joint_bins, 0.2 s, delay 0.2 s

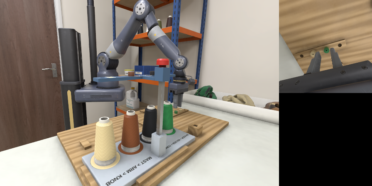R joints 35 50 86 -1 44 22, 447 -271 73, -1 0 -100, -83 -55 1, 29. Torso joints 546. Base. Camera 150 -935 284, 13 97 -21, 99 -13 2

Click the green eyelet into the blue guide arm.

128 130 129 128 125 128 66 128 128 128 128
